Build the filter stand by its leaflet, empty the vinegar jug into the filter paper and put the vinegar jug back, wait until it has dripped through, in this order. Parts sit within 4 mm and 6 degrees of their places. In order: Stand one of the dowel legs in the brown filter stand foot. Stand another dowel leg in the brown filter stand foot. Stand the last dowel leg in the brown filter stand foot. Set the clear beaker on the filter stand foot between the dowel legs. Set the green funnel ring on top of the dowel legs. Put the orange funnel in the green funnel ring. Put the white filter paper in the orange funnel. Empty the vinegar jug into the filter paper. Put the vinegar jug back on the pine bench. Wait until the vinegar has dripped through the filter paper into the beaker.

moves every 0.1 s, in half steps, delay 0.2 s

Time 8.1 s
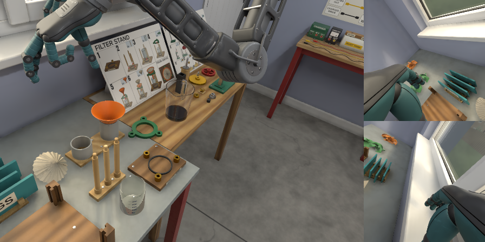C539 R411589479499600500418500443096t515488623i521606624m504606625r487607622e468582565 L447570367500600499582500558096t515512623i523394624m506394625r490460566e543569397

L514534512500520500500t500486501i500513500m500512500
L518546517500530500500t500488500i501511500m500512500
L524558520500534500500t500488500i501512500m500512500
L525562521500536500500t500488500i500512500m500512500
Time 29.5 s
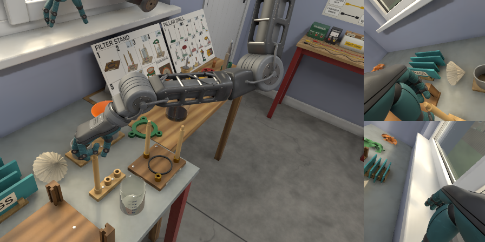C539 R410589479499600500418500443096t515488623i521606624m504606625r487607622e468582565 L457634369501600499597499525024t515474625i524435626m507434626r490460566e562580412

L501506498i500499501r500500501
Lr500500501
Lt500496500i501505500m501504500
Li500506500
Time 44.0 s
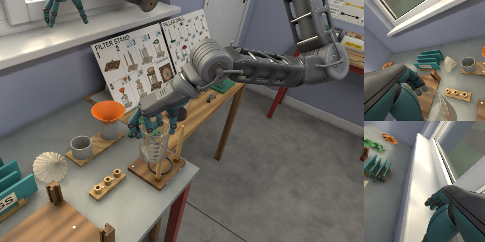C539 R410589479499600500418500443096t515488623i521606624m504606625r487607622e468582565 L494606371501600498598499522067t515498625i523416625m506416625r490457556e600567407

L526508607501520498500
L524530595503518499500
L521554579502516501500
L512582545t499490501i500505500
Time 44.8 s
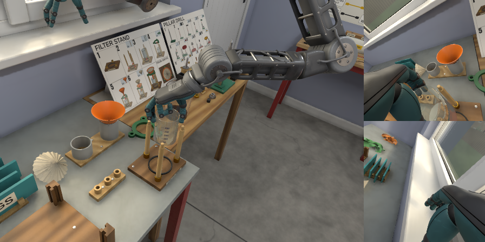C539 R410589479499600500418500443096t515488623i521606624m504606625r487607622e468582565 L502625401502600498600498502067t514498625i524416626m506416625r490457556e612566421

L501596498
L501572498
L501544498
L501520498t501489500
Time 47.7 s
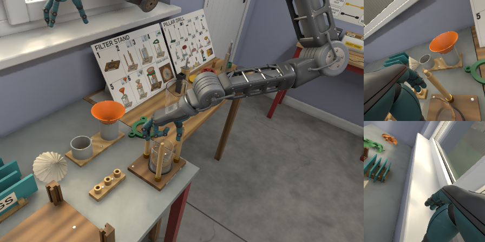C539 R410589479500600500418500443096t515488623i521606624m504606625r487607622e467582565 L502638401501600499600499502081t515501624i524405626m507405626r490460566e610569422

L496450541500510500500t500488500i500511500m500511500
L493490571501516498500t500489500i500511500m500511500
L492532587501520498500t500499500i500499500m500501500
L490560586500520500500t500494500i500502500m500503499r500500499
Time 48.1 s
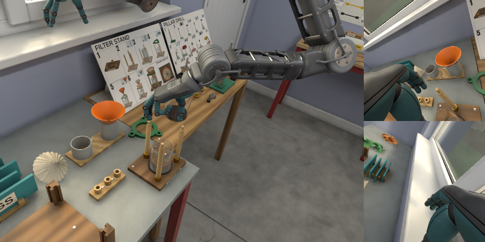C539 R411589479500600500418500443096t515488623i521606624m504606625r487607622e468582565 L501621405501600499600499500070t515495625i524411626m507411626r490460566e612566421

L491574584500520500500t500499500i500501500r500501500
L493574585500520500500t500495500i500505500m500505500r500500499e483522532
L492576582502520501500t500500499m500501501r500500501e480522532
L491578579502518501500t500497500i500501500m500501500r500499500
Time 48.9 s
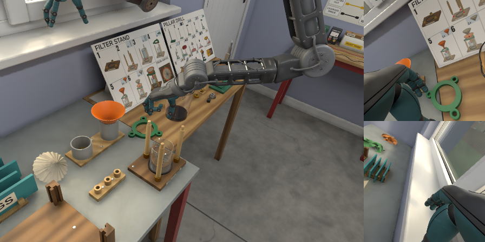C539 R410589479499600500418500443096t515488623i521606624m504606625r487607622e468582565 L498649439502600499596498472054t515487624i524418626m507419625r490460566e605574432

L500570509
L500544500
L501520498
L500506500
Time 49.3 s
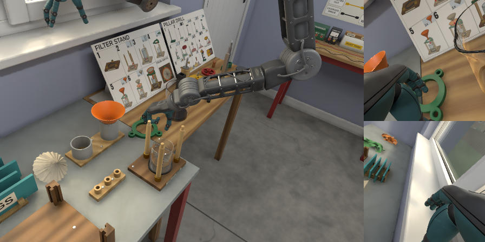C539 R410589479499600500418500443096t515488623i521606624m504606625r487607622e468582565 L497667444502600499595498468055t515488624i524418626m507418626r490460566e599578433

hold
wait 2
L500500500t500499500m500501500
L500504500499502502500t500493499i500503499m500504499r500500499
L499508502t500499500i500500499m500501500r500500499
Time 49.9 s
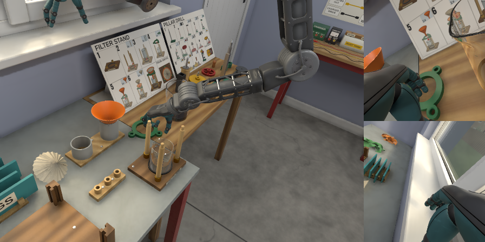C539 R410589479499600500418500443096t515488623i521606624m504606625r487607622e468582565 L498670444502600499595498468055t515488624i524418626m507418626r490460566e598579433

L499510502499502502500t500491499i500505499m500505499r500500499
L499512502t500502500i500500501m500500501r500500501
L500512500m500499500r500500501
L500512500i500498500m500498500
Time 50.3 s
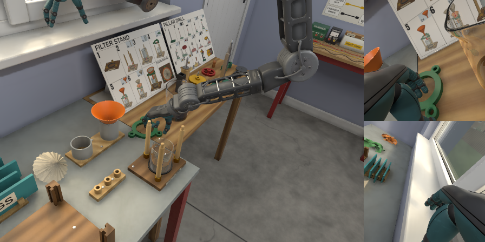C539 R410589479499600500418500443096t515488623i521606624m504606625r487607622e468582565 L497672445500600498594499467045t515482624i524422625m507422625r490460565e597579433

L500510500
L500510500
L500510500
L500512500
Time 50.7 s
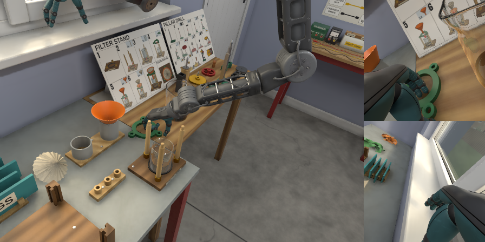C539 R410589479499600500418500443096t515488623i521606624m504606625r487607622e468582565 L497674445500600498594499467051t515486624i524420625m507420625r490460566e596579432

L500510500
L503500499
hold
hold
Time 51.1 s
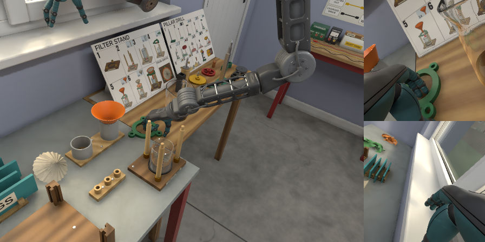C539 R411589479499600500418500443096t515488623i521606624m504606625r487607622e468582565 L497675445500600499594500467051t515486624i524421625m507421625r490460566e595580432

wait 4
Lt500494500i500505500m500505500
hold
L502502501i500505500m500505500
Lt500496500i500505500m500505500
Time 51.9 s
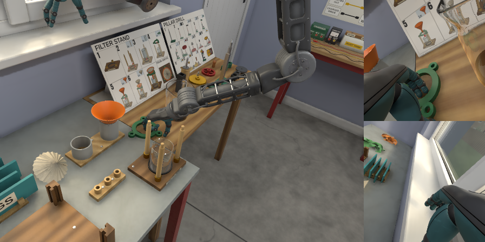C539 R410589479499600500418500443096t515488623i521606624m504606625r487607622e468582565 L497675445500600498594499467049t515485624i524421625m507421625r490460566e595580432

Lt500501500m500504500
Lt500502500i500505500m500505500
Li500505500m500499500
L503502499500500500500i500505500
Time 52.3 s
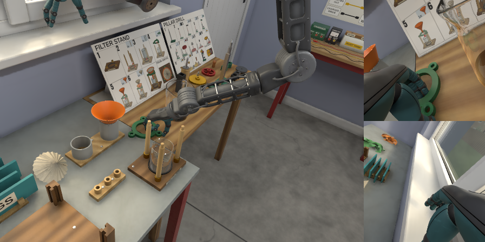C539 R410589479499600500418500443096t515488623i521606624m504606625r487607622e468582565 L497675445500600499594499467040t515482624i524427625m507428625r490460566e595580432

Li500505500
Lt500495500i499502500m500503500
Lt501486498i499506498m500508498r500500497
Lt502478496i498510497m499511497
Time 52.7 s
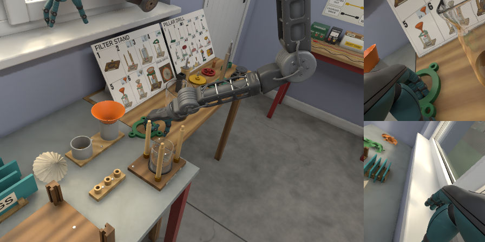C539 R410589479499600500418500443096t515488623i521606624m504606625r487607622e468582565 L497675445500600499594500467040t515483624i524429626m507427625r490460566e596580432

L500502500t502478495i499512497m499510497r500500497
Lt502478495i499513498m499511497r500500497
Lr500500497
Li499512497r500500497
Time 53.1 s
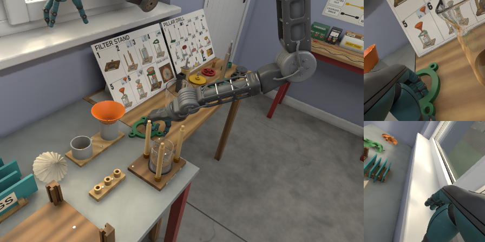C539 R410589479499600500418500443096t515488623i521606624m504606625r487607622e468582565 L498675445500600499594500467035t515480624i524430625m506430625r490460563e596579432

Lt501477495r500499497
L500500500
L500488500t501477494r500499497
L500470500t501480496i499509498m500509497
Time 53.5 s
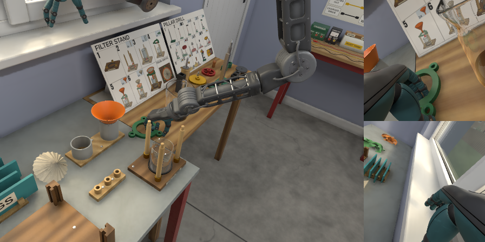C539 R410589479499600500418500443096t515488623i521606624m504606625r487607622e468582565 L497675445500600499594500467035t515480624i524431625m506430625r490459559e596580432

L500442500499494502500t501484497i499508498m500508497r500499498
L500418500499488502500
L500406504501482503500t501482496i499509498m499509497r500499499
L499404502501480503500t502479495i499510497m499510496
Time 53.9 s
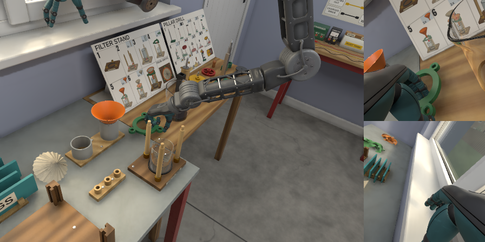C539 R410589479499600500418500443096t515488623i521606624m504606625r487607622e468582565 L498667445500600498595500469035t514480624i524431625m507430625r490458556e599578433

L499406502499480502500t502477494i499511497m499511496e532484554
L500406500499482502500e526486557
L502406496499480502500e523484554
L507408488500476500500m499512496e521482550
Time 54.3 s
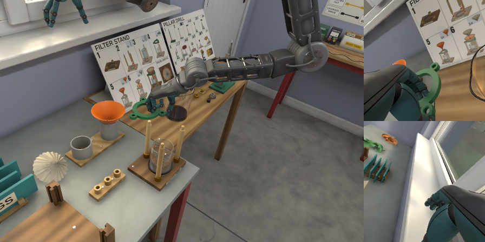C539 R411589479500600500418500443096t515488623i521606624m504606625r487607622e468582565 L498647445499600498599501483035t514480624i523431625m506430625r490457555e607575443

L513414473501472503500e523478546
L520424454501470503500
L533444431499466502500
L541464413499464502500
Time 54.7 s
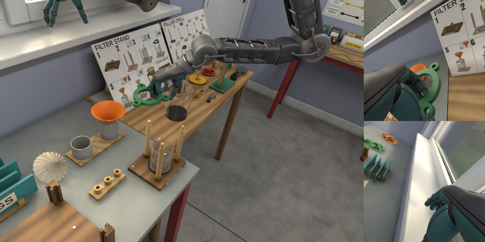C539 R410589479499600500418500443096t515488623i521606624m504606625r487607622e468582565 L499628441498600498600502501035t514480624i523431625m506430625r490457555e612571454

L546484402499464502500
L545496399498466504500
L544502403498468504500
L540506415499472502500
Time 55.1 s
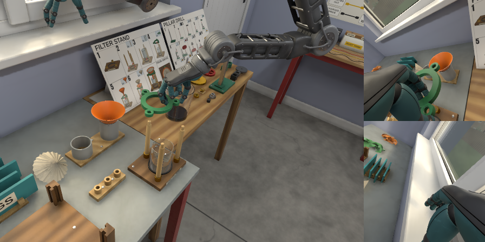C539 R411589479500600500418500443096t515488623i521606624m504606625r487607622e468582565 L508621422498600498596503527035t514480624i523431625m506430625r490457555e617566457

L526514444499482502500
L511522476
L502518496500498500500
L498506499
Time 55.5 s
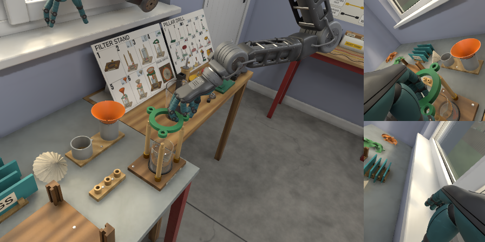C539 R411589479499600500418500443096t515488623i521606624m504606625r487607622e468582565 L515624408497600497590504542035t514480624i523431625m506430625r490457555e619564457

hold
hold
L500500500497500501500
L500502500
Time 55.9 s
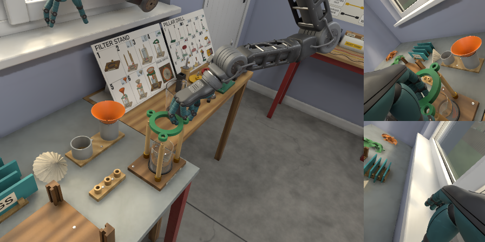C539 R411589479499600500418500443096t515488623i521606624m504606625r487607622e468582565 L515625407497600497590504543035t514480624i523431625m506430625r490457555e618565457

L498506499498498499500
L496508498498496499500
L496508498498496499500
L498510499498496499500
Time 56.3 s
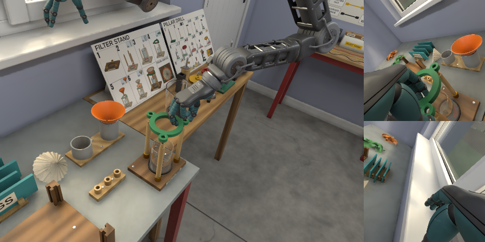C539 R411589479499600500418500443096t515488623i521606624m504606625r487607622e468582565 L515626407498600496590504544035t514480624i523431625m506430625r490457555e618565458

L499510497498496499500
L498510499
L499510497
L500510500
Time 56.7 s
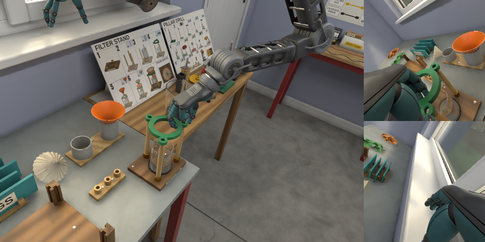C539 R410589479499600500418500443096t515488623i521606624m504606625r487607622e468582565 L514629407499600495589504546035t514480624i523431625m506430625r490457555e616566460

L500508500
L500508500
L500508500
L500510500
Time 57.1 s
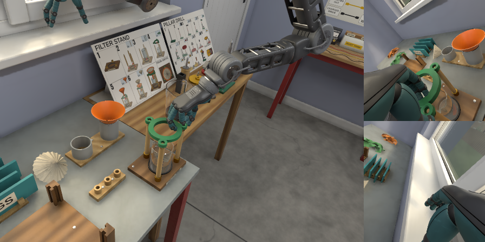C539 R411589479499600500418500443096t515488623i521606624m504606625r487607622e468582565 L514631407499600495589504546035t514480624i523431625m506430625r490457555e615567460

L500508500
L498506499
L500506500t502482496i499509498m500510496
Lt501493499i500503499m500504499
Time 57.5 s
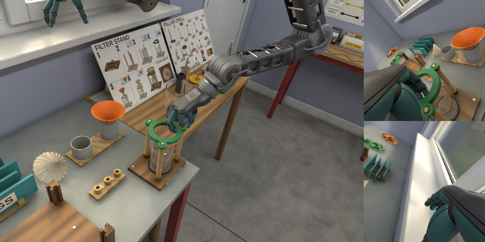C539 R410589479499600500418500443096t515488623i521606624m504606625r487607622e468582565 L514633407499600495589504546035t514480624i523431625m506430625r490457555e615567460

Lt500501500i500499500m500499500
Lt500503500i500497500m500497500
Lt500504500i500495500m500495500
Lt500507500i500490500m500491500r500502504
Lt501504500i500493500m500493500r500501505
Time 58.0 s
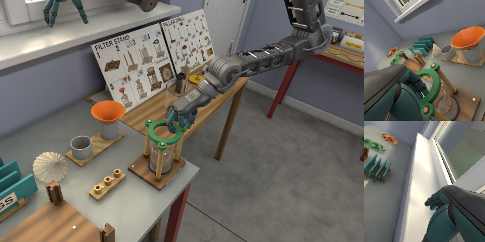C539 R410589479499600500418500443096t515488623i521606624m504606625r487607622e468582565 L514633407498600495589504546039t514482624i523429625m507428626r490457555e615567460

Lt501501500m500497500r500500507
Lr500501506
Lr500501505
hold
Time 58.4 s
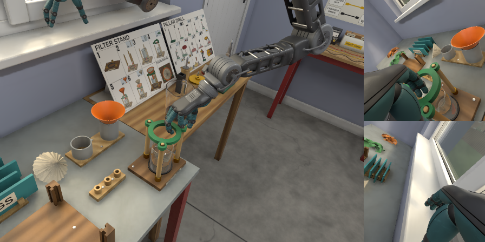C539 R410589479499600500418500443096t515488623i521606624m504606625r487607622e468582565 L514633407498600495589504546052t515487624i524420625m507420626r490458561e615567460

hold
L500486500
L497468501e499498506
L486446504500504500500
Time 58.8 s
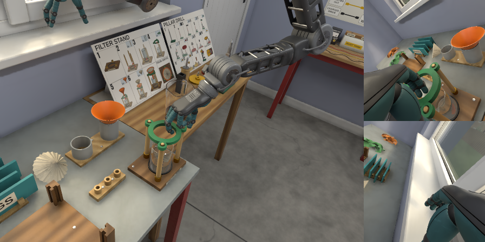C539 R410589479499600500418500443096t515488623i521606624m504606625r487607622e468582565 L514633407498600495589504546051t515486624i524420625m507420626r490459566e615567460

L470436513501508498500
L440452527501518498500
L413480539503528499500
L398498545504532497500
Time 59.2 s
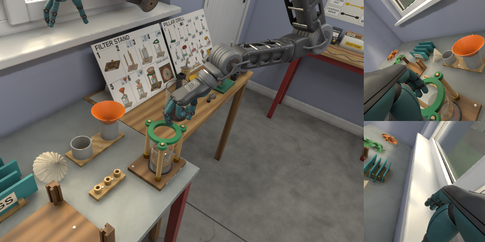C539 R411589479499600500418500443096t515488623i521606624m504606625r487607622e468582565 L511624408499600495590503544051t515486624i524420625m507420626r490459566e614568460

L396502546502534496500
L395502547503534499500
L396502546503534499500e408540459
L396504546503532499500e403536465
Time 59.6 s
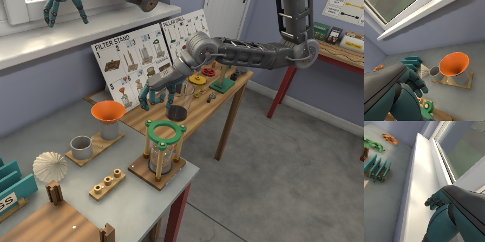C539 R410589479499600500418500443096t515488623i521606624m504606625r487607622e468582565 L491621417500600496597501523051t515486624i524420625m507420626r490459566e601578449

L396504548504532497500e400528462
L398508545504534497500e402516438
L402514542503532499500e406508442
L423542533503524499500e427500449
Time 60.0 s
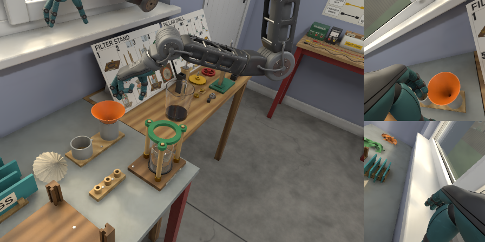C539 R411589479499600501418500443096t515488623i521606624m504606625r487607622e468582565 L470622427501600498600499500051t515486624i524420625m507420626r490459566e581586441

L449564527503516499500e453496461
L476562510502508501500e478496477
L494544503
L500524500
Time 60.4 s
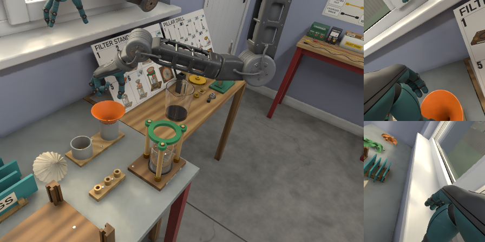C539 R410589479499600500418500443096t515488623i521606624m504606625r487607622e468582565 L453630434502600499598498481051t515486624i524420625m507420626r490459566e565586430

hold
hold
hold
hold
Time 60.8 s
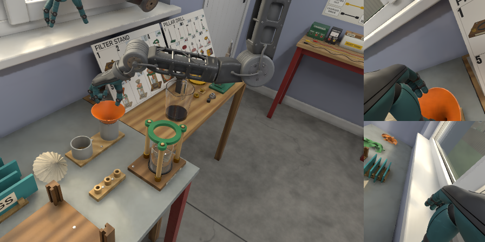C539 R410589479499600500418500443096t515488623i521606624m504606625r487607622e468582565 L452636435502600500598498480051t515486624i524420625m507420626r490459566e564586429

Lt500506501i500492500m500497500r500500501
Lt499522500i500475496m499483498r499499516
Lt500538491i498465490m499469493r497475542
Lt500539483i498461482m498462487r497438545
Lt498527483m498468485r498414518
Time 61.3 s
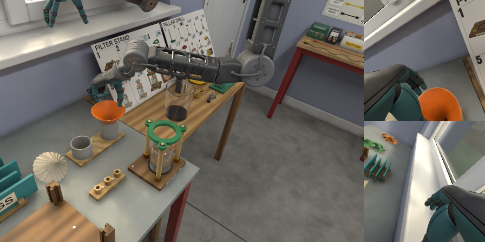C539 R410589479499600500418500443096t515488623i521606624m504606625r487607622e468582565 L452636435501600500598499480081t514502625i524403624m506409625r489460577e564586429

Lt500513489i499487491
Lm499492494
Lm500497498r501492495
L502502501t501496504i500506505m500505505r501505505
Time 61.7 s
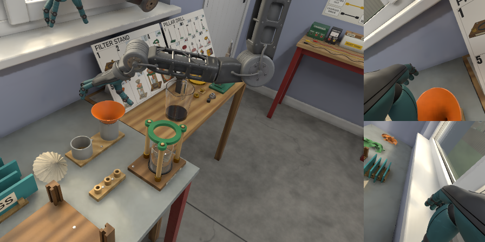C539 R410589479499600500418500443096t515488623i521606624m504606625r487607622e468582565 L452636435501600500598499480096t514536607i521371607m504371609r487374608e564586429

L502510501498500499500t500488510i500512510m500511510r500510509
L502522501498502499500t500495506i500501501m500500499r500504503
L502534501t500501499i500502502m500504502r500505503
L503542499499500502500t500500499i500504503m500505503r500503502
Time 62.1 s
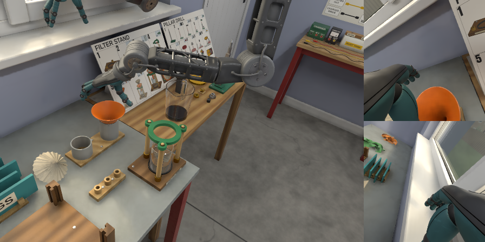C539 R411589479499600500418500443096t515488623i521606624m504606625r487607622e468582565 L452638435502600499598498480096t515529613i521378614m504377615r487378612e564586429

L503540499t500498501i500505504m500504504
L502530501i500504503m500503503
L500514500t500498501
Lt500497502
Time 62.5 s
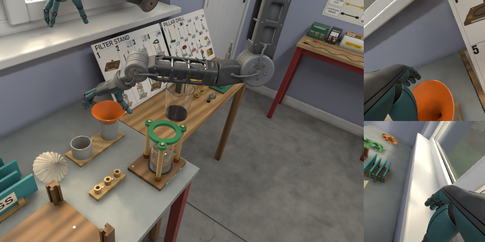C539 R411589479499600500418500443096t515488623i521606624m504606625r487607622e468582565 L453646435501600499598499479096t515528613i521381616m504380617r488381614e564586430

Lt500499501i500502501m500501501
Lt500496502i500505502m500503501r500507505
Lt500497502i500505503m500505503r500506504
Lt500495503r500506504
Li500502502m500504503r500507503
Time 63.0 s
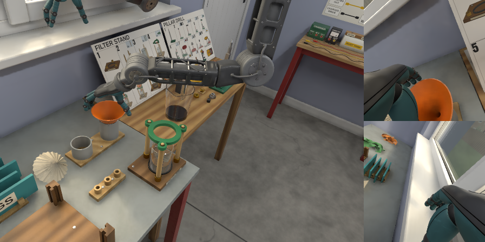C539 R410589479499600500418500443096t515488623i521606624m504606625r487607622e468582565 L453647435501600499598499479096t515525616i521384618m504382618r488383616e564586430

Lt500496502i500504503m500504503r500506503
Li500504503m500505503r500506502
Lt500497502i500505503m500505503r500505501
Lt500496503i500501500m500505502r500506500
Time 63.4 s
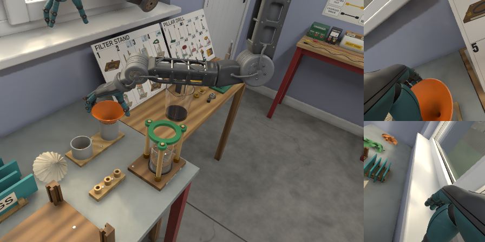C539 R410589479499600500418500443096t515488623i521606624m504606625r487607622e468582565 L453647435501600499598499480096t515520619i521388621m504388622r488392621e564586430

Lm500505501r500500501
Lt500500499m500505500r500499500
Lt500492503i500506503m500501500r500501500
Lt500488504i500509503r500501500
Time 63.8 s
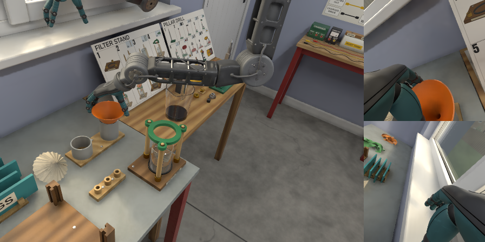C539 R410589479499600500418500443096t515488623i521606624m504606625r487607622e468582565 L453646435501600499598499480096t515519620i521389622m504394625r487396621e564586430

L503504499t499486505i500509504m500502501r500501500
Lr500502500
hold
hold
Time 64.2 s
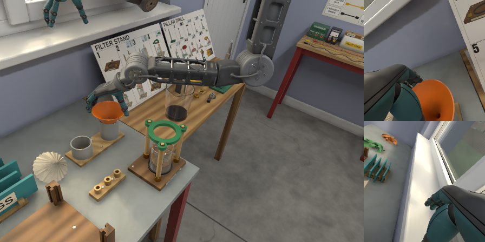C539 R410589479499600500418500443096t515488623i521606624m504606625r487607622e468582565 L453646435501600499598499480096t515518621i521390622m504393625r487395621e564586430

hold
L503492499
L503478499
L503452499r500503501
